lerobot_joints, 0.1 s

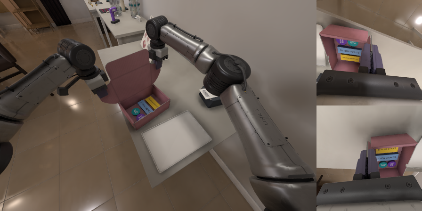R joints 99 19 -89 44 93 -100 -87, 701 -217 189, -2 -1 -100, -93 -37 2, 2. L joints 97 19 -82 74 94 -101 -17, 605 83 189, -1 0 -100, 95 30 -1, 2. Torso joints 174. Base. Head -22 55. Camera 227 -27 533, 54 -22 -82, -37 -93 0
{"right_j1.pos": 99.2, "right_j2.pos": 18.8, "right_j3.pos": -89.2, "right_j4.pos": 43.7, "right_j5.pos": 93.5, "right_j6.pos": -99.9, "right_j7.pos": -86.6, "right_grip.pos": 2, "left_j1.pos": 96.6, "left_j2.pos": 19.3, "left_j3.pos": -82.4, "left_j4.pos": 74.3, "left_j5.pos": 94.0, "left_j6.pos": -101.4, "left_j7.pos": -16.8, "left_grip.pos": 3, "t1.pos": 173.5, "forward.pos": 0.0, "left.pos": 0.0, "turn_left.pos": 0.0, "pan.pos": -22.0, "tilt.pos": 54.6}

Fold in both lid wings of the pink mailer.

{"right_j1.pos": 99.1, "right_j2.pos": 21.1, "right_j3.pos": -89.0, "right_j4.pos": 48.2, "right_j5.pos": 93.9, "right_j6.pos": -99.8, "right_j7.pos": -75.0, "right_grip.pos": 0, "left_j1.pos": 97.0, "left_j2.pos": 19.6, "left_j3.pos": -83.1, "left_j4.pos": 76.0, "left_j5.pos": 95.0, "left_j6.pos": -100.9, "left_j7.pos": -6.4, "left_grip.pos": 0, "t1.pos": 174.6, "forward.pos": 0.0, "left.pos": 0.1, "turn_left.pos": 0.0, "pan.pos": -22.0, "tilt.pos": 54.6}
